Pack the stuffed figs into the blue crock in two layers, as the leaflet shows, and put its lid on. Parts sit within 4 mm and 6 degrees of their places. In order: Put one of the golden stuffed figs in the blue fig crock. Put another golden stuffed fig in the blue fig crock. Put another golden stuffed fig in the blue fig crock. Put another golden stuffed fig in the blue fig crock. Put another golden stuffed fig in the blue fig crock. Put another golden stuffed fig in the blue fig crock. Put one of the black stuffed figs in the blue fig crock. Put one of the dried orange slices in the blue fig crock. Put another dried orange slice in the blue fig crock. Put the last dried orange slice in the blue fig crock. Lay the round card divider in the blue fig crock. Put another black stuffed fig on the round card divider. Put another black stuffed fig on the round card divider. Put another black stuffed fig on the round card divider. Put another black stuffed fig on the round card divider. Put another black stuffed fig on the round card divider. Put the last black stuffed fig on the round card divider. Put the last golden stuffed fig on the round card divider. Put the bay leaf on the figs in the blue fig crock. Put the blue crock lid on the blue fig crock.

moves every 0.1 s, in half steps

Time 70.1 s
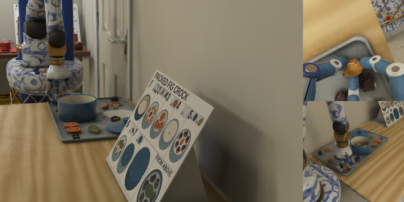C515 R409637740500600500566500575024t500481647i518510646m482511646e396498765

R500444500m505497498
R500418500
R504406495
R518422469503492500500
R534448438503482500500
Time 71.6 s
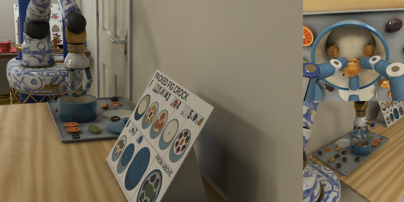C515 R435618694499600501526499597024t500481647i517510646m482511646e401509751

R502530497
hold
hold
R500498500498500499500
Rm504495498
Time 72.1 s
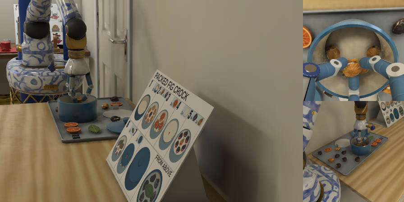C515 R435622693500600500526500597024t500481647i517510646m482511646e402511749

R500502500i497499499m503496498
R499520502t500503499i498499500
R499538502i499500500m502497499
R499548502t500502499i500499500
R500548500m501498499
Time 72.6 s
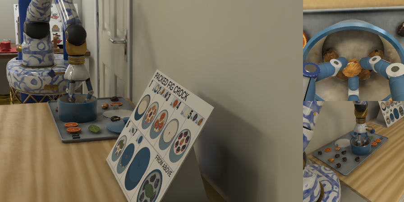C515 R435629693500600500526500597025t500480647i517510646m482511647e403514747

R500538500
R500526500t500502499i500500499
Ri500501500
hold
R499500502
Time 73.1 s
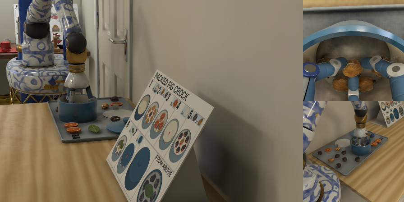C515 R435635693500600500526500597026t500480646i518511646m481511646e404517744

Ri499499500m502498500
Rt500501500m501499500
Ri500499500
Rt500499500i501501500m500500499
Rt500499500i502501500m499501500
Rt500498500i502502500m498501500
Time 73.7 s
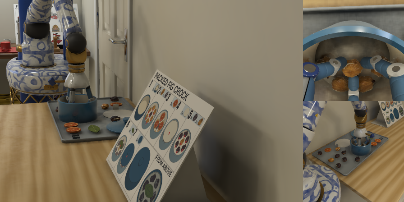C515 R435635693500600500526500597027t500479647i518511646m481511647e404517744

hold
hold
Rt500498500i501500500
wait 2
R500498500
R500484500
R500472500500504500500
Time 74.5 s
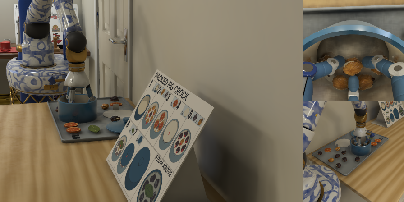C515 R435633693500600500526500597032t500476647i520512646m479512647e404516745

R500468500500520500500
R500474500500536500500
R500480500500546500500
R498486499502546501500
R500492500502528501500e513500510
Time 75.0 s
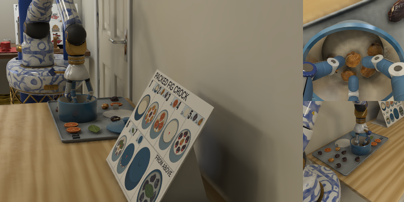C515 R435627693500600500556500583032t500476647i520512646m479512647e405513748

R500498500500510500500
hold
hold
Rt500501500
Rt500509500i499500502m501499502
Rt500527499i499501506m500499506
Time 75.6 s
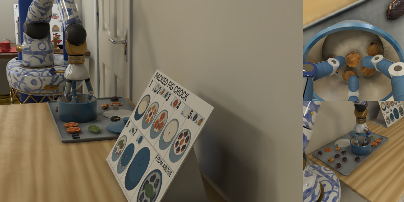C515 R435627693500600500558500582031t500478647i520512647m479512647e406513749

Rt500544491i494500508m505496507
Rt500546483i497502507m503498506
Rt500529486i493499502m506496502
hold
Rm504497500
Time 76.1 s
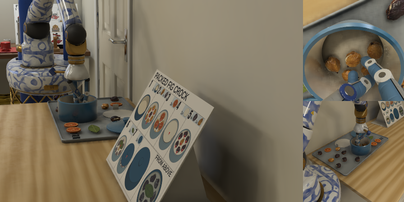C515 R435627693500600500558500582030t500530633i515514655m483509655e406513749

Rt500504497i498499500m503498500
R502502501499500502500m501500500
R510516507491496508500
R516528512485492514500
R508524503487494510500
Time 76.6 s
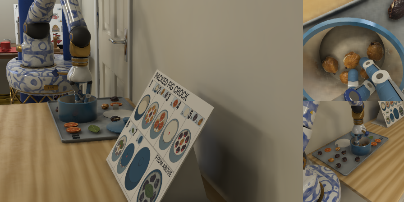C515 R437630695495600495555507583030t500534630i513513655m485508655e410514751

R493514492
R482506484499498502500
R480500483500496500500
R480498483500498500500
R480500483
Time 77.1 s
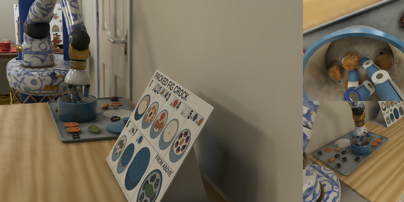C515 R433632691493599492553510584030t500534630i513513655m485508655e410515749

R482500484500502500500
R485500486
R490500493
R497500498
hold
R500498500
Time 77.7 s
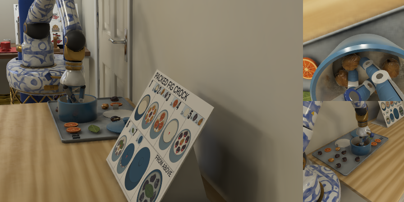C515 R430632688493599492554510584030t500534630i513513655m485508655e408516748

hold
hold
R497500498500498500500
R495500494
R493500492500496500500
R494500495
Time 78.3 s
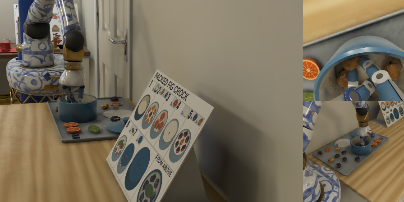C515 R429632687493599492552510585030t500534630i513513655m485508655e407516747

R497500498500498500500
R500496500
R505482506
R509466514
R519446521505500496500
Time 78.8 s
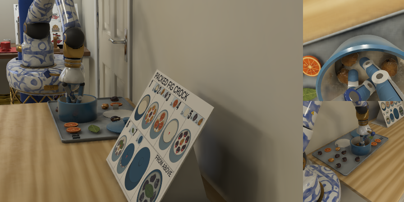C515 R430629688493599492551510585030t500534630i513513655m485508655e407514749

R525434523510500493500
R523442519512500491500
R518458516512500491500
R511478508
hold
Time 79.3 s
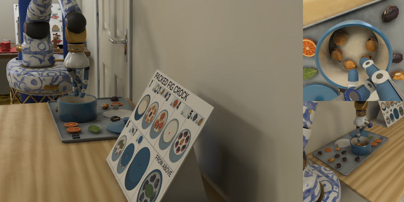C515 R435616693500600500552500586030t500534630i513513655m485508655e403508753

R500498500
hold
Rt500499500
Rt500485512i509504502m491505502
Rt500454524i528514501m473516501
Rt500424524i546522496m456526496
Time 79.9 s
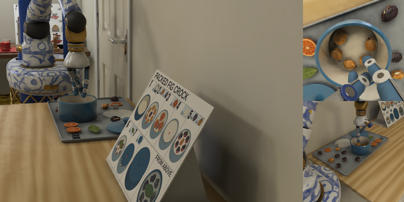C515 R435616693500600500552500586033t500517643i522517657m476513657e402509752

Rt500405506i545522491m454527490
Rt500428496i534517490m467519490
Rt500457491
Rt500480492
Rt500491495
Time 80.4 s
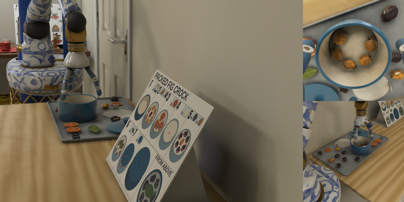C515 R435616693500600500552500586141t500425650i569540648m431540647e402509752

Rt500499497i499499499m501500499
R505500506t500508499i494496499m507496500
R509500514500502500500t500513500i491495500m510494500
R513500522t500512500i491495500m510494500
R515500526500504500500t500508500i491495500m509495500
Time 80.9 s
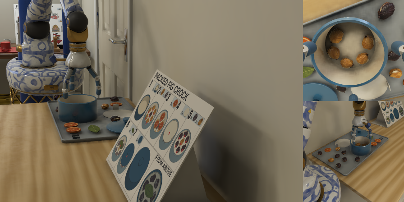C515 R437616696500600500553500585123t500431647i561535647m440535647e403508754

R519502531500504500500t500505500i491495500m509495500
R524502535500504500500t500504500i491495500m510495500
R524500538500506500500t500505500i491495500m510495500
R523500537500506500500t500507500i491494500m510495500
R524502538500504500500t500508500i491494500m510494500e516492522
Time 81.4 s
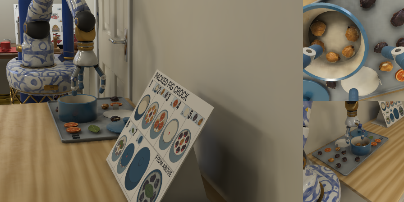C515 R443616705500600500556500583096t500440647i548528647m454527647e405505759

R525502536500504500500t500508500i490494500m510494500
R524500538501506498500t500508500i490495500m510494500
R523500537501506498500t500508500i490494500m510494500
R524502538500504500500t500508500i489494500m511494500
R524502538500504500500t500511500i489494500m511493500
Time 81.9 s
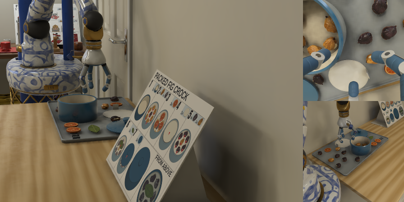C515 R450617715500600500560500580065t500453647i533519647m469518647e409503764

R524500538500506500500t500512500i490494500m505497500
R523500537t500512500i495497500m505497500
R522506534502504501500t500513500i497498500
R522512531502504501500t500501499i497498499m504498499
R515518524500504500500t500502500i499499500m501499500
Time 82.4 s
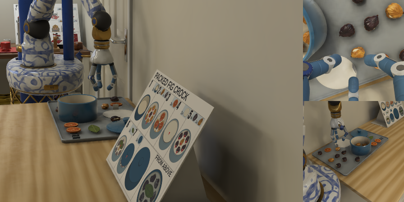C515 R455618724500600500563500578041t500470647i524514647m476514647e412503768

R509522514t500502499i498499499m501499499
R504520505m501499499
R500516503t500502500i500501500m499500500
R499508502i499500500m501500500
hold
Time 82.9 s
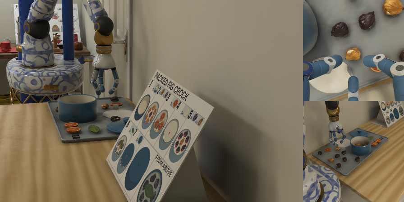C515 R457623727500600500564500577038t500471646i522513646m478513646e414504767

Rt500501500i501500500m499501500
hold
R500502500t500501500
R500518500
R503538500500498500500
R503546500
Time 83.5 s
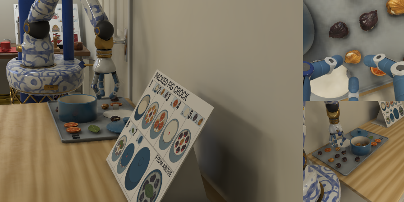C515 R457628726500600500564500577038t500473646i523513646m477514646e416506765

R503546500501498498500
R502542501
R500536500
R499520502
R499506502
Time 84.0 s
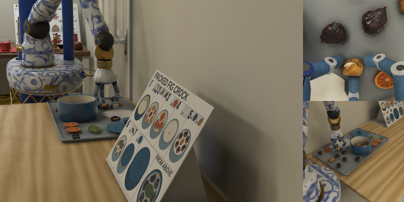C515 R458637727500600501563499578038t500473646i523513646m477514646e419511761

R500500500
hold
Rt500502500i498499500m502499500
Rt500505500i496498500m504498500
hold
Rt500505500i496498500m504498500
Rt500504500i496498500m504498500
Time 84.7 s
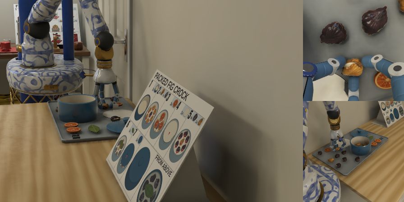C515 R458637727500600500563499578029t500478646i520511647m480512646e419511761

Rt500505500i496497500m504498500
Rt500501499i498499499m502499499
Rt500504498i494497497m505496497
hold
hold
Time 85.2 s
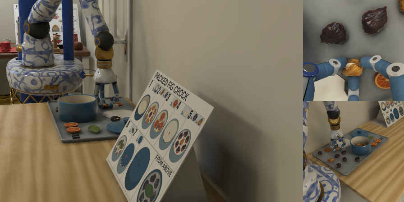C515 R458637727500600500563499578025t500479646i518510646m482510646e419511761

R500474500i496497498m504498498
R500446500
R499418502e474460535
R496406495500502500500
R483420472500512500500
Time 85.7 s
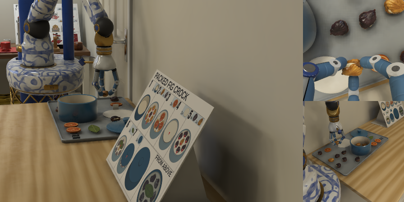C515 R457621726501600500563499577025t500480646i518510646m482511646e413504767

R463448445500524503500
R452474427502532501500
R446492418500536500500
R443500416500536500500
R443502416499536502500
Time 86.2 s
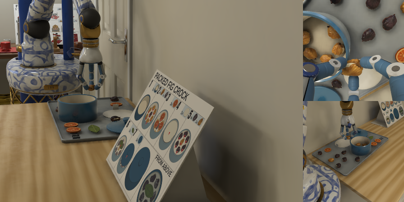C515 R445614708500600501582499557025t500480646i518510646m482511646e408504762

R445508419499536502500
R452516430500532500500i495499498
R471532456498520499500
R488542483
R498530499
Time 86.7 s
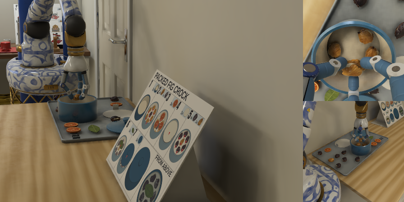C515 R435621693500600500593500537025t500480646i518511646m482511646e407510753

hold
R500500500
hold
R500502500t500503499i496498499m503497499
R500518503t500502499i497498499m502498499
R500538503i498498499
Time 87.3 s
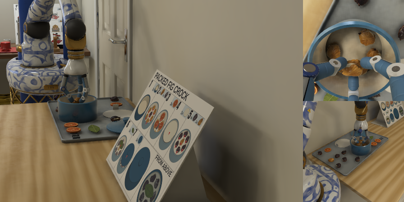C515 R435623693500600500593500537026t500480646i518511646m481511646e408511752

R500548500t500501499i498499499m502499499e518524486
R500548500m501499500e518524486
R502538501t500501500i499499500e512520487
R499524502m501500500e504512491
R500512500500500500500e501506496
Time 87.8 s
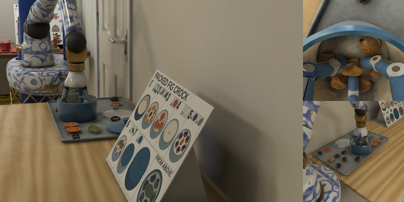C515 R435634693500600500593500537027t500479646i518511647m481511646e411517748

hold
Ri499500499
hold
Rt500501500
Rt500501500i499500500m500499500
